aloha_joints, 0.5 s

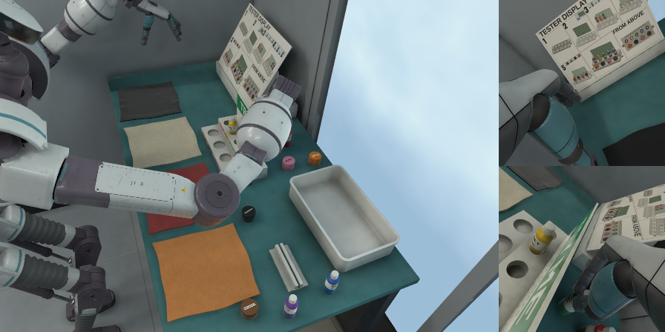R joints 96 18 -62 72 84 -71 -48, 849 69 91, 12 -1 -99, 1 100 -1, 6, tips 22 43 153, 30 64 153, 5 73 155. L joints 30 62 29 116 66 -91 11, 584 572 239, 0 0 -100, -100 0 0, 119, tips 21 13 152, 30 -130 154, 6 -130 154. Torso joints 411. Base. Camera 347 -915 968, 29 65 -70, 93 -37 4
[0.518, 1.086, 0.510, 2.026, 1.146, -1.580, 0.186, 1.00, 0.021, 0.013, 0.152, 0.030, -0.130, 0.154, 0.006, -0.130, 0.154, 1.678, 0.319, -1.074, 1.250, 1.463, -1.235, -0.839, 0.05, 0.022, 0.043, 0.153, 0.030, 0.064, 0.153, 0.005, 0.073, 0.155, 0.411, 0.000, 0.000, 0.000]

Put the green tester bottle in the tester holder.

[0.518, 1.086, 0.510, 2.026, 1.146, -1.580, 0.186, 1.00, 0.021, 0.013, 0.152, 0.030, -0.130, 0.154, 0.006, -0.130, 0.154, 1.697, 0.319, -1.064, 1.258, 1.467, -1.257, -0.824, 0.00, 0.022, 0.053, 0.150, 0.030, 0.061, 0.152, 0.007, 0.066, 0.152, 0.411, 0.000, 0.000, 0.000]
